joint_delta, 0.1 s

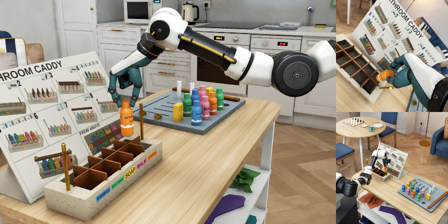R joints 63 -11 56 -10 -78 5, 720 -121 168, 0 0 -100, 100 3 0, 14, tips 15 33 124, 24 63 126, 6 60 125, -10 43 56, -22 42 51. Torso joints 294. Base. Camera 407 688 429, 23 -92 -32, -97 -24 -1

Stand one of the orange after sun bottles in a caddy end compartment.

R498500496500508508487t502514496i498490497m500497499r500500500l500500500 B500500500
